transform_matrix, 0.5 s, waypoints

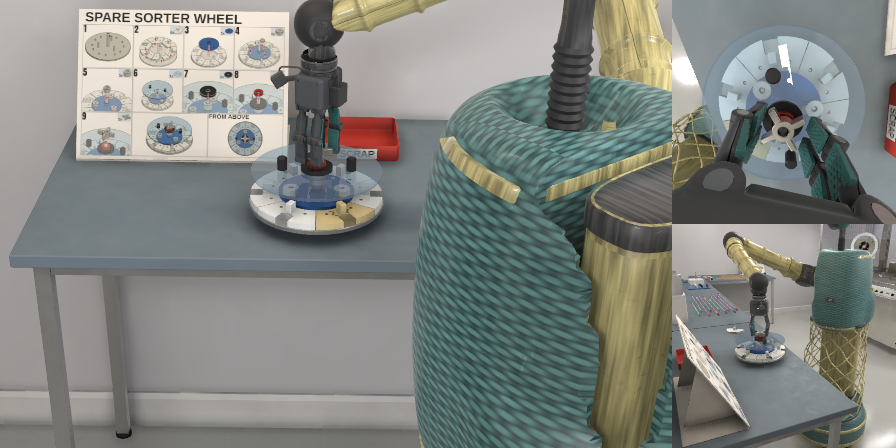R 732 -160 130, 0 0 -100, 43 -90 0, 54. Base. Camera -723 931 958, 69 -54 -47, -61 -79 2
matrix: 0.903 0.430 -0.002 0.732 0.430 -0.903 0.004 -0.160 0.000 -0.004 -1.000 0.130; gripper: 0.054
base: 0.000 0.000 0.000

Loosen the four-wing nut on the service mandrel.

matrix: 0.935 0.355 -0.008 0.733 0.355 -0.935 -0.003 -0.159 -0.008 0.000 -1.000 0.129; gripper: 0.068
